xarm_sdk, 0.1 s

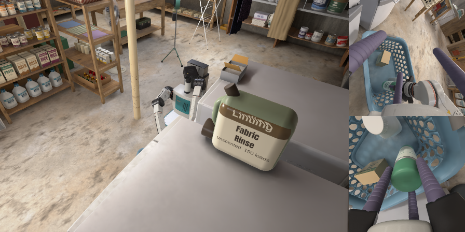R 662 150 318, 0 0 -100, -69 -72 0, 61. L 687 326 604, 91 -2 -41, 35 -51 79, 116. Camera 1839 1032 2111, -63 -42 -65, -59 81 5
right.set_servo_cartesian([662.0, 150.3, 318.1, -179.9, 0.1, -43.7])
right.set_gripper_position(447)
left.set_servo_cartesian([687.2, 326.1, 603.6, 117.8, -27.1, 75.3])
left.set_gripper_position(847)

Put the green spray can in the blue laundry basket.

right.set_servo_cartesian([662.4, 149.6, 301.9, -179.9, 0.0, -43.7])
right.set_gripper_position(378)
left.set_servo_cartesian([687.0, 326.0, 586.1, 117.7, -27.1, 75.3])
left.set_gripper_position(850)
